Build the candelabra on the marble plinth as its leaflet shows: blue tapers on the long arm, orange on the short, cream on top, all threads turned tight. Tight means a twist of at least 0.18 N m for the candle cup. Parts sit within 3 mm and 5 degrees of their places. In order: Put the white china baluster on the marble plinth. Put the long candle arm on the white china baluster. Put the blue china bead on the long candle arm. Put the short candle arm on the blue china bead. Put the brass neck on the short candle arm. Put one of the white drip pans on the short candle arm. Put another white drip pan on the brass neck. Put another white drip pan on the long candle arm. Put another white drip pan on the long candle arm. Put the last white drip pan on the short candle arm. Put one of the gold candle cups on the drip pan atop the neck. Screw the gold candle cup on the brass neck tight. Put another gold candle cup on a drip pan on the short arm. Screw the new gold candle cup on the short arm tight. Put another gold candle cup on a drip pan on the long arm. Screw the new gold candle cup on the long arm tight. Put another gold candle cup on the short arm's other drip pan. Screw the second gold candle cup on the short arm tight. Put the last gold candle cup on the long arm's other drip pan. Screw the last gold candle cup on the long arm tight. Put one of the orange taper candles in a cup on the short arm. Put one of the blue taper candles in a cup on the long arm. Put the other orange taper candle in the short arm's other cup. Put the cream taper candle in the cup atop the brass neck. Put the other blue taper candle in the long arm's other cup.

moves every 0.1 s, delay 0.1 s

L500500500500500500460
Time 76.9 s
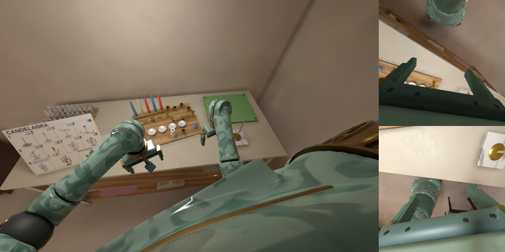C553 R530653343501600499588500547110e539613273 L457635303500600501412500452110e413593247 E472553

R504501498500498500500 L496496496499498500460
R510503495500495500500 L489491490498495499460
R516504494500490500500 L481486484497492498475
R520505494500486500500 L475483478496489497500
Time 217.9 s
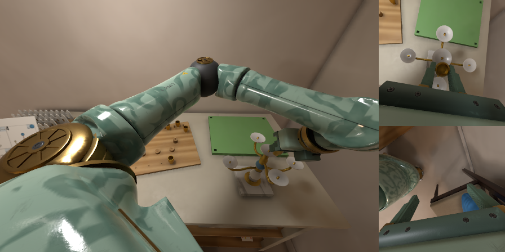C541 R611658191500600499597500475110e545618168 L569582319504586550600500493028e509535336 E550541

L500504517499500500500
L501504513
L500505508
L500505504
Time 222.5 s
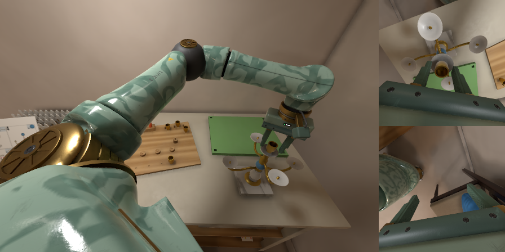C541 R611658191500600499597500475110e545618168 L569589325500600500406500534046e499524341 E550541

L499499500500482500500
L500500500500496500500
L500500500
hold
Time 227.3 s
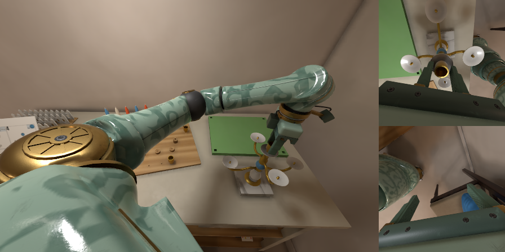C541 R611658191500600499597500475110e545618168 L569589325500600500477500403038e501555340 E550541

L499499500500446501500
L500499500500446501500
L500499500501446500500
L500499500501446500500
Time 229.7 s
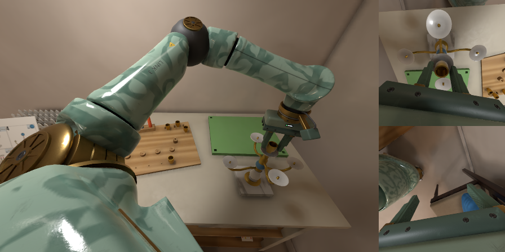C541 R611658191500600499597500475110e545618168 L569589325500600500402500520038e500515337 E550541

hold
hold
L499500500500500500480
hold
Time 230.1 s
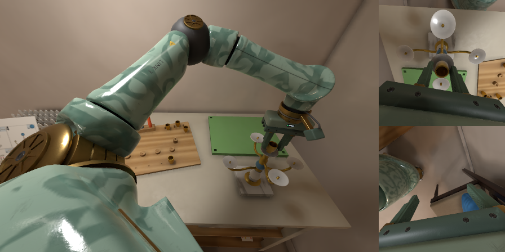C541 R611658191500600499597500475110e545618168 L569589325500600499402500519028e500515337 E550541

hold
hold
L499500500500512500500
L499500500500533500500
L499500500500548500500
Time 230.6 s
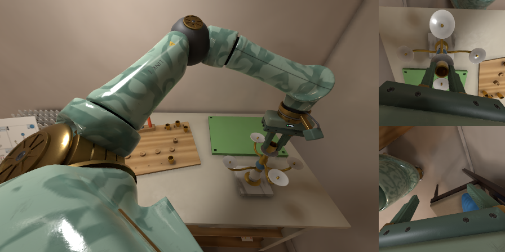C541 R611658191500600500597500475110e545618168 L569589325500600500406500533028e500517338 E550541

L499500500500552500500
L499500499499553500500
L499500499499553500500
L499500499499552500500
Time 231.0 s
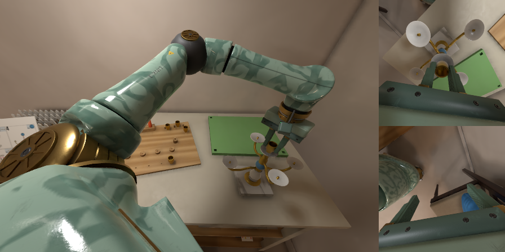C541 R611658191500600499597500475110e545618168 L569589325500600500456500590028e499524340 E550541

L499500499499552500500
L499500499499553500500
L499500499498553500500
L499500499498553500500
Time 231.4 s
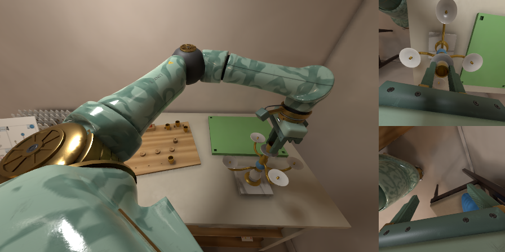C541 R611658191500600499597500475110e545618168 L569589325500600501534499594028e499531342 E550541

L499500499498552500500
L499500499498552500500
L499500499498553500500
L499500499499553500500
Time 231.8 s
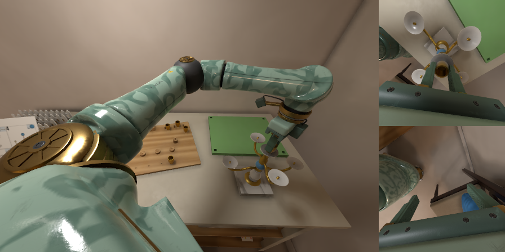C541 R611658191500600499597500475110e545618168 L569589325500600500591500542028e499538343 E550541

L499500499499552500500
L499500499499552500500
L499500499499553500500
L499500499499553500500
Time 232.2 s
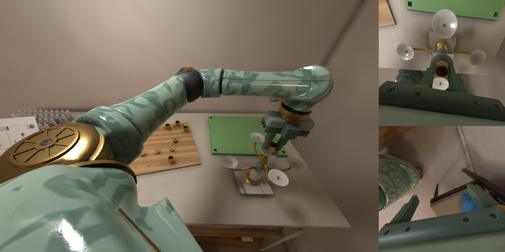C541 R611658191500600499597500475110e545618168 L569589325500600500594500465028e499545342 E550541

L499500499499553500500
L499500499499553500500
L499500499499553500500
L499500499499552500500
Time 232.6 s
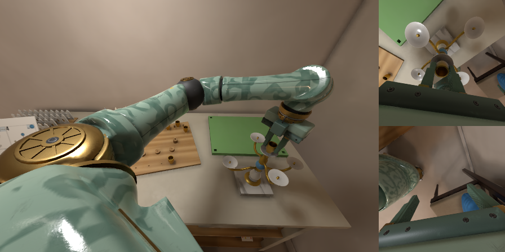C541 R611658191500600499597500475110e545618168 L569589325500600501540501408028e500551341 E550541

L499500499498552500500
L499501499498541500500
L499500499499520500500
hold
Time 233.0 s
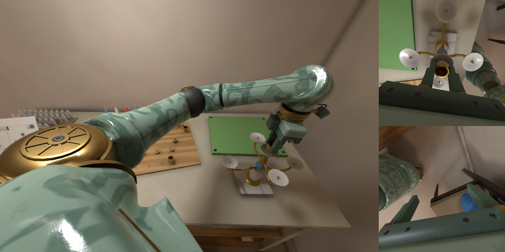C541 R611658191500600499597500475110e545618168 L569589325500600501476501403028e501555340 E550541

hold
L499500499499500500510
hold
hold
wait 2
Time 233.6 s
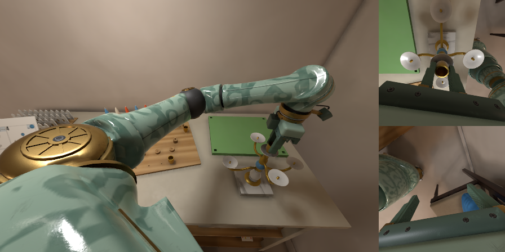C541 R611658191500600499597500475110e545618168 L569589325500600501474500403030e501555340 E550541

hold
L500500500500496500500
L500500500500477500500
L500499500500457500500
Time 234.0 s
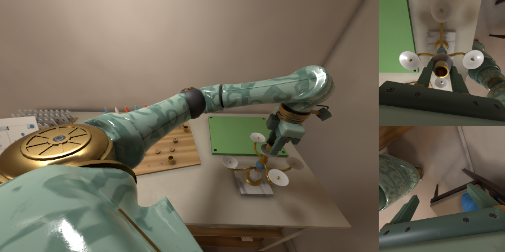C541 R611658191500600499597500475110e545618168 L569589325500600500489500401038e501554340 E550541

L499499500500449500500
L499499500500447500500
L500499500501447500500
L500499500501447501500e498486502
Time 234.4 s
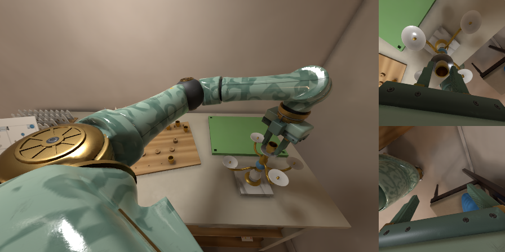C541 R611658191500600499597500475110e545618168 L569589325500600500554500416038e500549342 E550541

L500499499500447501500
L500499499500447500500
L499500500501447500500
L499500500501447500500
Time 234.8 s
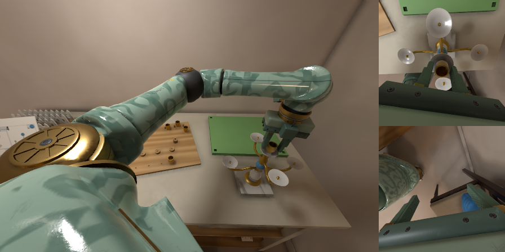C541 R611658191500600499597500475110e545618168 L569589325500600500600500490038e499541343 E550541

L500499500500447500500
L500499500500447500500
L499499500500447501500
L499499500500448501500
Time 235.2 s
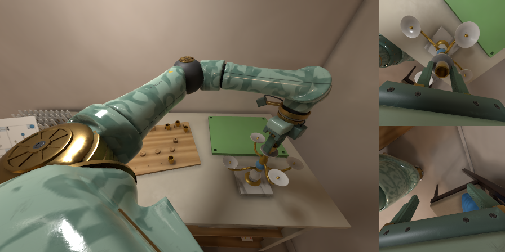C541 R611658191500600499597500475110e545618168 L569589325500600500576500565038e499534342 E550541

L500499500500447500500
L500499500501447500500
L500499499501447500500
L500499499500447500500
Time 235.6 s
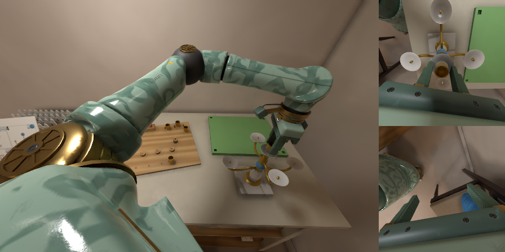C541 R611658191500600499597500475110e545618168 L569589325500600500506500600038e499527341 E550541

L499499500500447500500
L499499500500448501500
L500499500500448501500
L500499500500447500500
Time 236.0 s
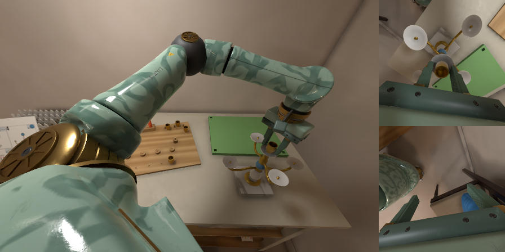C541 R611658191500600499597500475110e545618168 L569589325499600500433500574038e500520339 E550541

L500500500501447500500
L499500500501451500500
L500499500500469500500
L500499499500489500500
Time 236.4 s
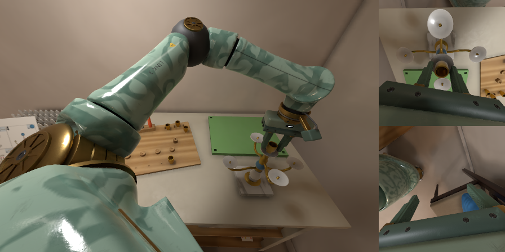C541 R611658191500600499597500475110e545618168 L569589325500600500402500520038e500516337 E550541

hold
hold
L499499500500501500480
hold
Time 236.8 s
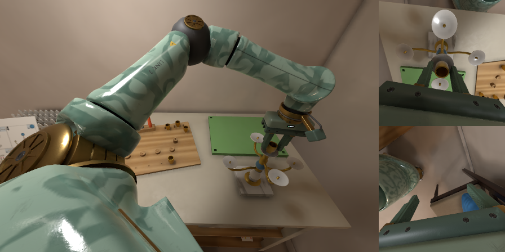C541 R611658191500600499597500475110e545618168 L569589325500600500401500516037e501515337 E550541

L499500500500500500500
hold
L499500500500504500500
L499500500500522500500
L499500500499542500500
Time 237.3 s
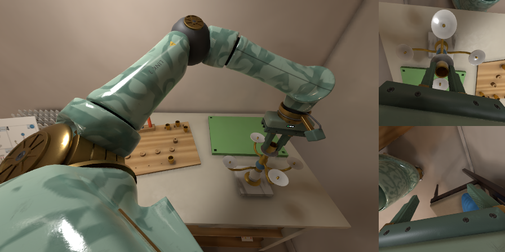C541 R611658191500600499597500475110e545618168 L569589325500600500403500522028e500516337 E550541

L499500500499551500500
L499500500499553500500
L500500500499553499500
L500500500499553499500
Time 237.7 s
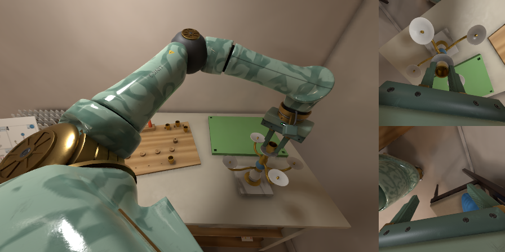C541 R611658191500600500597500475110e545618168 L569589325499600500445500583028e499523340 E550541

L500500500499553500500
L499500499499553500500
L499500499499553500500e499514503
L499500499498554500500
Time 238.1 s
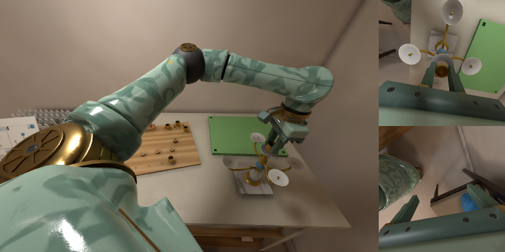C541 R611658191500600499597500475110e545618168 L569589325500600501521499598028e499530342 E550541

L499500499498553500500
L499500499498553500500
L499500499499553500500
L499500499499553500500
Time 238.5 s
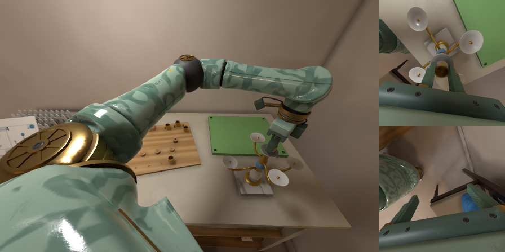C541 R611658191500600499597500475110e545618168 L569589325500600500580500560028e499535343 E550541

L499500499499553500500
L499500499499553500500
L499500499499553500500
L499500499499553500500
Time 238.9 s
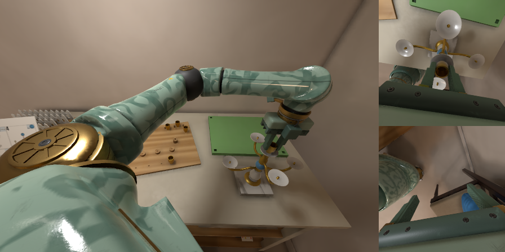C541 R611658191500600499597500475110e545618168 L569589325500600500599500485028e499542343 E550541

L499500499499553500500
L499500499499553500500
L499500499499553500500
L499500499499554500500
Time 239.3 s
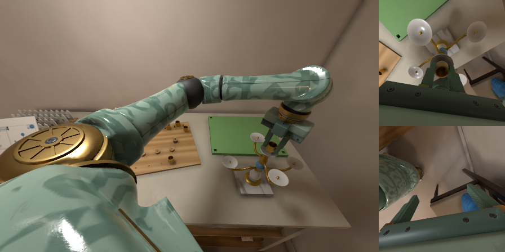C541 R611658191500600499597500475110e545618168 L569589325500600500550501413028e500550341 E550541

L499500499499553500500
L499500499498549500500
L499500499498531500500
L499500499499511500500
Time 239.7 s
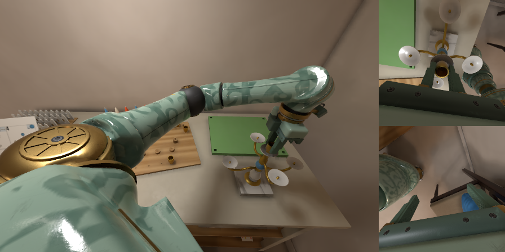C541 R611658191500600499597500475110e545618168 L569589325500600501478500402028e501555340 E550541

hold
L499500499499500500500
hold
L499500499499500500510
hold
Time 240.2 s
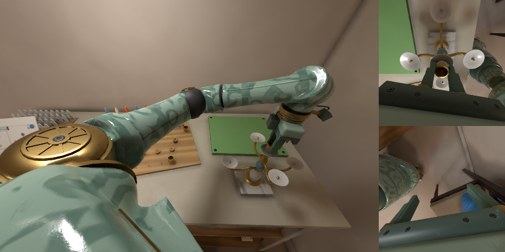C541 R611658191500600499597500475110e545618168 L569589325500600501474500403029e501555340 E550541

hold
hold
L500500500500496500500
L500500500500477500500
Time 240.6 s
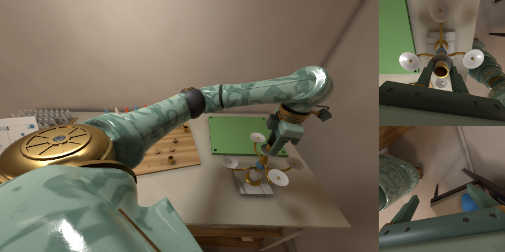C541 R611658191500600499597500475110e545618168 L569589325500600500476500403038e501555340 E550541

L499499500500457500500
L499499500501449500500
L500499500501447500500e498487503
L500499500500447500500
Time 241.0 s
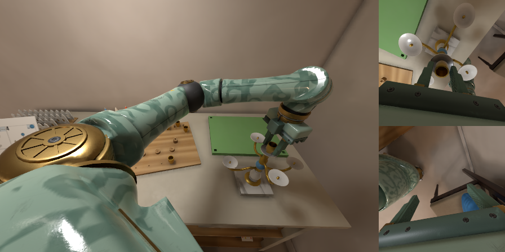C541 R611658191500600499597500475110e545618168 L569590325500600500545500411038e500549342 E550541

L500499500500447501500
L499500500500447501500
L499499499501447500500
L499499499501447500500
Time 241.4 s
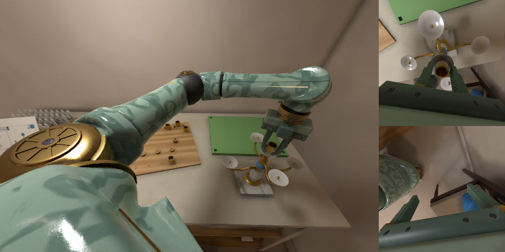C541 R611658191500600499597500475110e545618168 L569590325500600500596500470038e499543343 E550541

L500499500500447500500
L500499500500447500500
L500499500500447501500
L499499500500447501500
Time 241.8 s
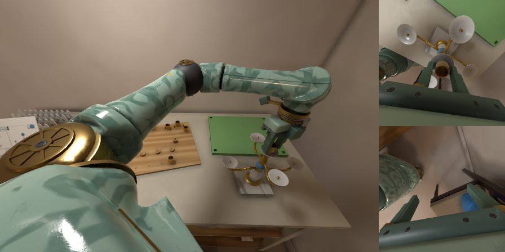C541 R611658191500600499597500475110e545618168 L569590325500600500588500548038e499536343 E550541

L500499500501447500500
L500500500501447500500
L499500500500447500500
L499499500500447501500
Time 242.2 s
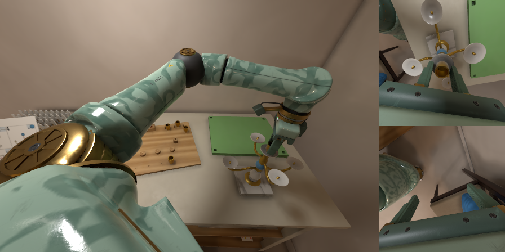C541 R611658191500600499597500475110e545618168 L569590325500600500526500597038e499529342 E550541

L500499499500447501500
L500499499500447500500
L500499500500447500500
L499499500501447500500
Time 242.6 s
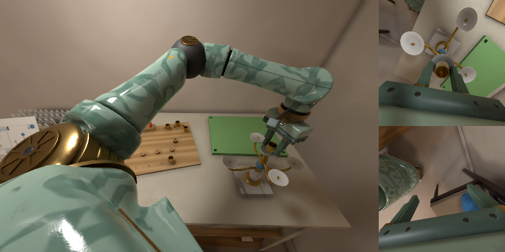C541 R611658191500600499597500475110e545618168 L569590325500600500458500591038e499524341 E550541

L499499500501447500500
L500499500500447500500
L500499500500450500500
L500499500500469500500
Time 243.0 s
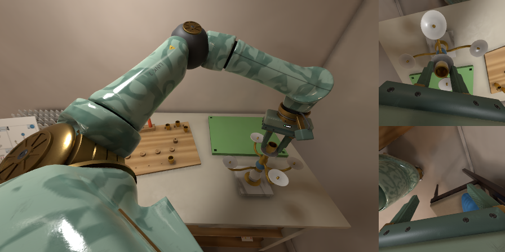C541 R611658191500600499597500475110e545618168 L569589325500600500405500533038e500517338 E550541

L500499499500489500500
L499500499
L499500500
L500500500500501500480
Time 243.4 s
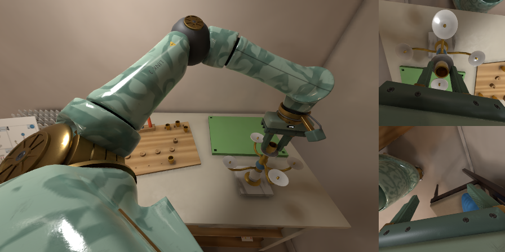C541 R611658191500600499597500475110e545618168 L569589325500600500401500514038e500515337 E550541

hold
hold
hold
L499499500500504500500
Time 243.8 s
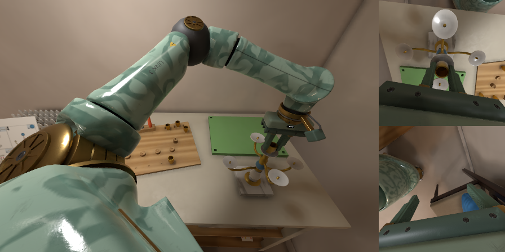C541 R611658191500600499597500475110e545618168 L569590325500600500401500515027e501515337 E550541

L499499500500522500500
L499500499500542500500
L499500499499552500500
L499500499499553500500
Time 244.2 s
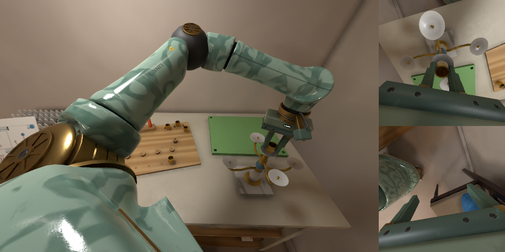C541 R611658191500600499597500475110e545618168 L569590325500600500422500563027e500520339 E550541

L499500499499553500500
L499500499499553500500
L499500499499553500500
L499500499498553500500
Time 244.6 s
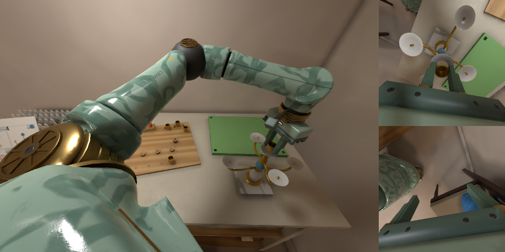C541 R611658191500600499597500475110e545618168 L569590325500600501481499598027e499525341 E550541

L499500499498554500500e499514503
L499500499498554500500
L499500499498553500500
L499500499498553500500
